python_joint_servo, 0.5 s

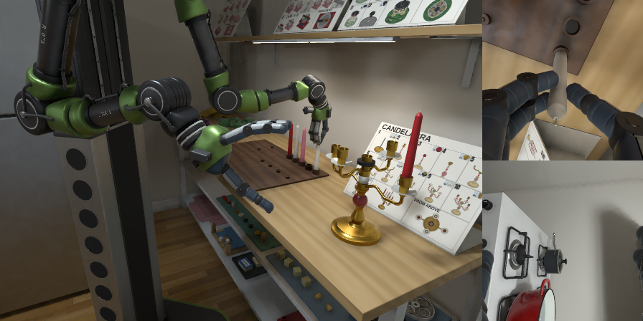R joints 10 -36 141 0 -63 0, 437 -285 342, 97 -18 -14, 14 -2 99, 126, tips 0 -75 146, 12 74 147, -12 74 147. L joints 31 11 90 -17 -64 -153, 513 511 162, 1 0 -100, 57 82 1, 7, tips 0 11 147, 12 -12 147, -12 -14 147. Torso joints 816. Base. Camera 504 -754 535, -23 90 -36, 97 25 0
right.servo_j([0.175, -0.631, 2.459, -0.009, -1.094, 0.008])
right.gripper.move(0.126)
right.move_thumb(0.000, -0.075, 0.146)
right.move_index(0.012, 0.074, 0.147)
right.move_middle(-0.012, 0.074, 0.147)
left.servo_j([0.534, 0.194, 1.569, -0.305, -1.122, -2.662])
left.gripper.move(0.007)
left.move_thumb(0.000, 0.011, 0.147)
left.move_index(0.012, -0.012, 0.147)
left.move_middle(-0.012, -0.014, 0.147)
torso.move(0.816)
base.move(0.000, 0.000, 0.000)

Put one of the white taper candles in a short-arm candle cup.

left.gripper.move(0.000)
left.move_thumb(0.000, 0.008, 0.144)
left.move_index(0.012, -0.006, 0.147)
left.move_middle(-0.012, -0.012, 0.146)
